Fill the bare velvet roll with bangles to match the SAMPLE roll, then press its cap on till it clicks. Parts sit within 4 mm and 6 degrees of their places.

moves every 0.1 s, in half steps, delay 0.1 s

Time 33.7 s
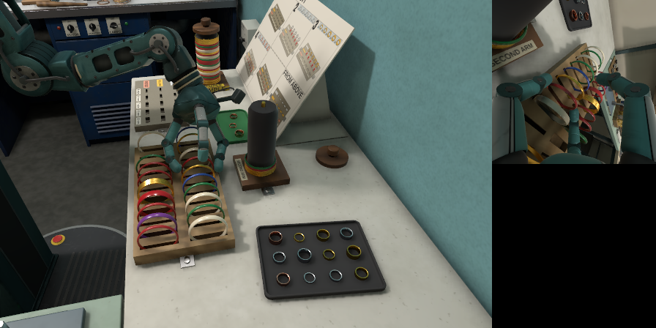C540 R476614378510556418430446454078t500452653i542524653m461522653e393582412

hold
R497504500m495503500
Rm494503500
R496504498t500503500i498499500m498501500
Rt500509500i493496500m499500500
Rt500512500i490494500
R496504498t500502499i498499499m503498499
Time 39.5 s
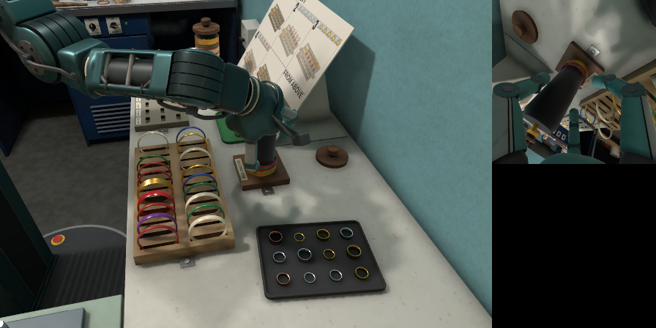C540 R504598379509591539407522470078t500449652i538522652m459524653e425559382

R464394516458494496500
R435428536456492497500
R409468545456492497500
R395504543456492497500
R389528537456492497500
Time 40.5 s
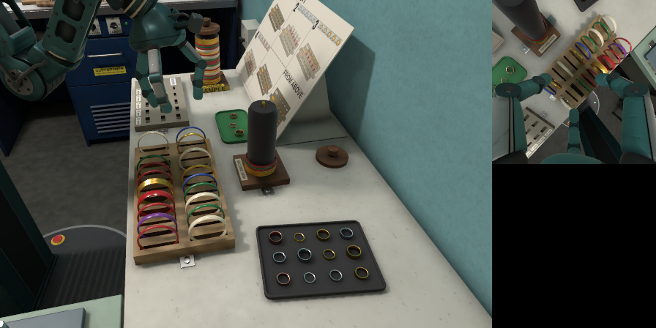C540 R460590392518591462413496450079t500451652i541524653m459524653e383585409

R434582525455492495500
R461580518455492495500
R484570516458492496500
R498558514460492496500
R503542510468494496500
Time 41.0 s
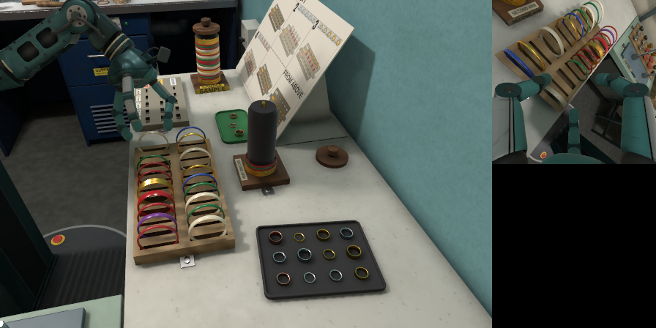C540 R447609397525567430416479450079t500451652i541524653m459524653e359585405

R502526506480496497500
R500514503492498499500
hold
hold
Ri499500500m501500500
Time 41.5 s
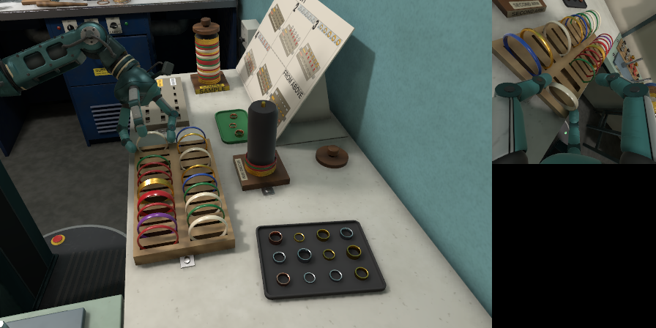C540 R448614398528557422417473451079t500451652i541524653m459524653e359585404

Rt500506500i495497500m505497500
Rt500512500i490494500m510494500
Rt500501500i498499500m502499500
R500500500t500503499i496498499m506497499
Rt500505498i496498498m509495497
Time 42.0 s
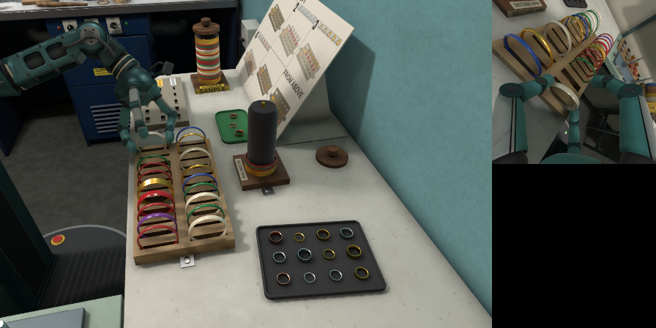C540 R448614398528557423417474451072t500454653i536521653m461523653e359585404

Rm508495498
R500486500t500509499i494496499m510494498
R500466500
R502444496511502502500
R506426491527506503500
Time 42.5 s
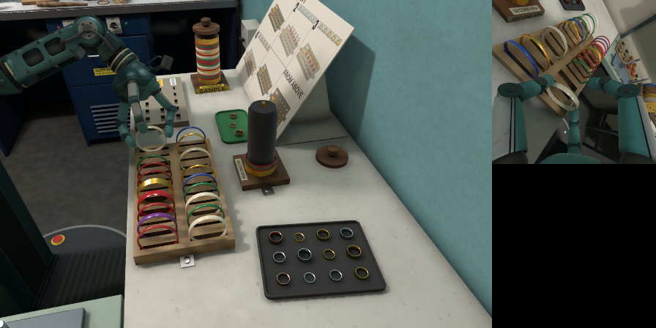C540 R448608398527560424417475450065t500455652i528516651m462522652e360585405

R518418487540506504500
R530420484545506505500
R547430479548508505500
R563444478548508505500
R573456475548506505500
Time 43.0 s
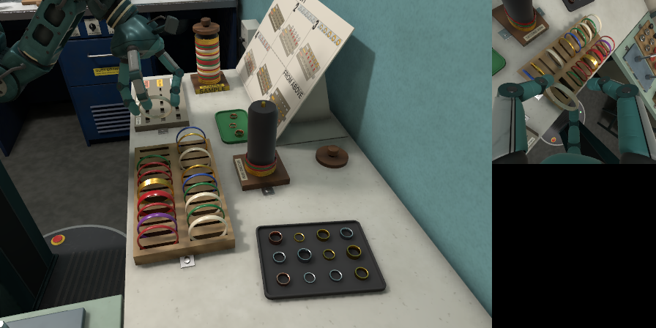C540 R457589394520586454414493449064t500455652i528516651m462522652e384585410

R577466474550506504500
R581474472550508504500
R582482474550508504500
R581486476550506504500
R583490478550506504500
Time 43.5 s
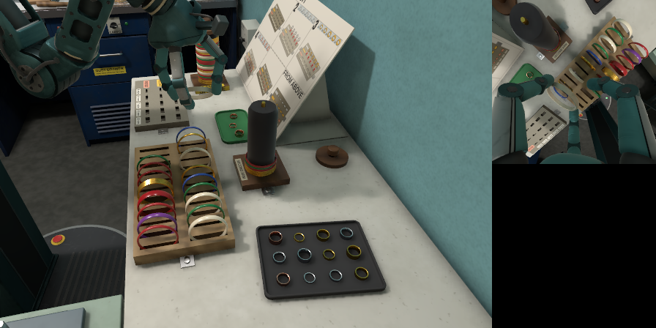C540 R479583388514599496411511455064t500455652i528516651m462522652e411574397

R585498478550506504500
R585504478551508503500
R579512480551508503500
R569518483548508502500
R553522489543508501500
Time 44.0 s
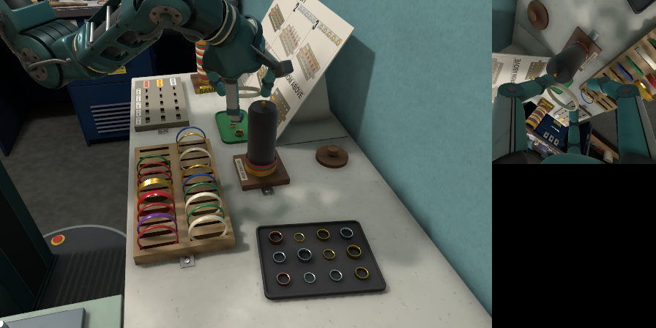C540 R500584384510590541408524470064t500455652i528516651m462522652e424561382

R535522494537506501500
R519518499524504500500
R507510500510504500500
R501504502502502499500
hold
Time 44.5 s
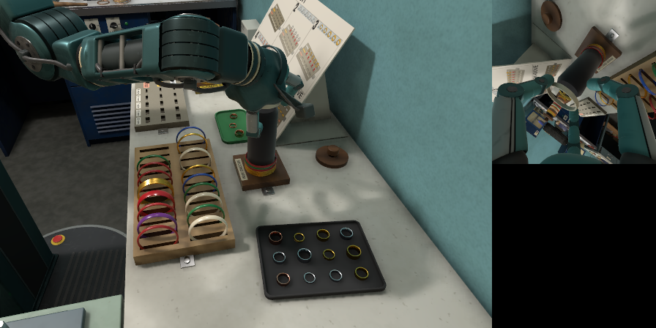C540 R506587383511581558407528478064t500455652i528516651m462522652e426557378

R500500503
hold
R501504502
R501518502499500498500
R501532502
